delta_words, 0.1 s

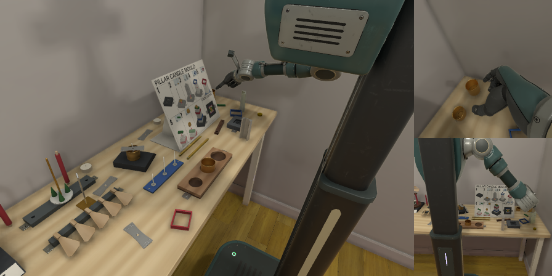R 94 418 1140, -66 70 28, 39 0 92, 46, tips 15 5 125, 14 88 125, 6 44 74, -10 40 66, -22 39 60. Base. Camera 530, 3 55 84, 100 -5 0

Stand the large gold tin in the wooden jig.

R left 24 down 19 away 36 cw 4 open 1t500500500i500500500m500500500r500500500l500500500 B500500500
